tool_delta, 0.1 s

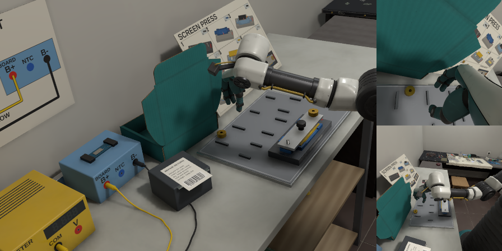R 56 650 1137, 1 100 1, -36 0 93, 36, tips 15 22 124, 24 73 126, 7 73 125, -10 40 66, -21 39 60. Base. Camera 771, -6 53 85, 99 12 0

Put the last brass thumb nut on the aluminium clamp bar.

R539515520499501490499t500500500i500500500m500500500r500500500l500500499 B500500500
